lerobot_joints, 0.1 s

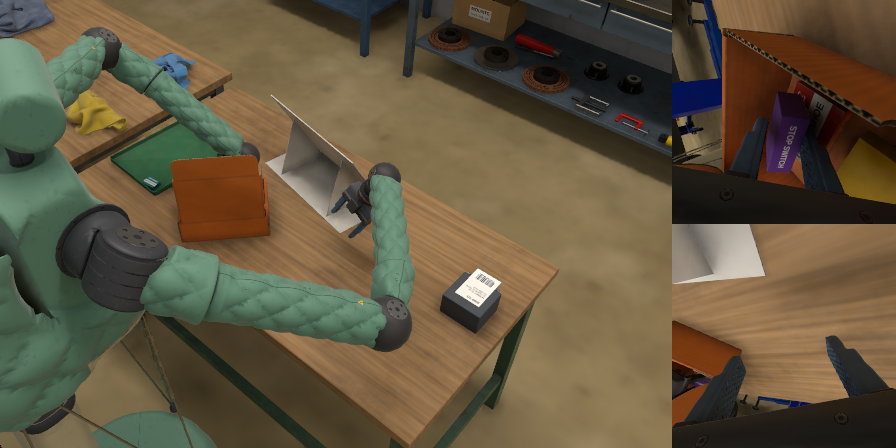R joints 55 41 -66 88 94 -85 48, 776 -173 895, -29 42 -86, -19 -91 -38, 80. L joints 86 35 -125 98 109 -92 111, 585 242 836, -67 31 -68, 51 -47 -72, 32. Torso joints 794. Base. Camera -254 -1037 2251, 53 46 -71, 66 -75 1
{"right_j1.pos": 55.1, "right_j2.pos": 40.8, "right_j3.pos": -65.9, "right_j4.pos": 88.3, "right_j5.pos": 94.3, "right_j6.pos": -84.7, "right_j7.pos": 47.7, "right_grip.pos": 73, "left_j1.pos": 85.7, "left_j2.pos": 35.2, "left_j3.pos": -125.2, "left_j4.pos": 97.9, "left_j5.pos": 108.7, "left_j6.pos": -91.7, "left_j7.pos": 111.1, "left_grip.pos": 29, "t1.pos": 794.0, "forward.pos": 0.0, "left.pos": 0.0, "turn_left.pos": 0.0}

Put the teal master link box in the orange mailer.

{"right_j1.pos": 55.1, "right_j2.pos": 40.8, "right_j3.pos": -65.9, "right_j4.pos": 88.3, "right_j5.pos": 94.3, "right_j6.pos": -84.7, "right_j7.pos": 47.7, "right_grip.pos": 73, "left_j1.pos": 85.4, "left_j2.pos": 34.4, "left_j3.pos": -124.8, "left_j4.pos": 96.9, "left_j5.pos": 109.0, "left_j6.pos": -91.9, "left_j7.pos": 110.9, "left_grip.pos": 29, "t1.pos": 794.0, "forward.pos": 0.0, "left.pos": 0.0, "turn_left.pos": 0.0}
